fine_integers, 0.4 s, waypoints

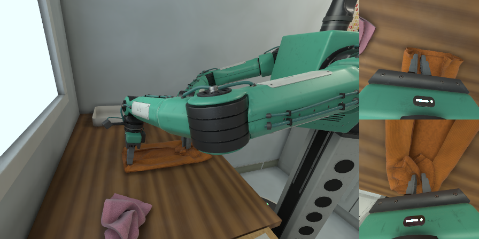R 494 52 812, -8 6 -99, 80 -59 -10, 14. L 693 206 808, 8 18 -98, 46 -88 -12, 9. Base. Camera 463 706 1227, 10 -91 -41, -99 -14 8
49359,5200,81165,-27252,-13743,709,1448,69309,20604,80762,-28964,-6993,-1733,902,0,0,0

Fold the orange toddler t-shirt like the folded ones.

49450,5042,81150,-28270,-14132,-108,1848,69302,20637,80676,-30258,-7578,-2358,1502,-3,-8,-5
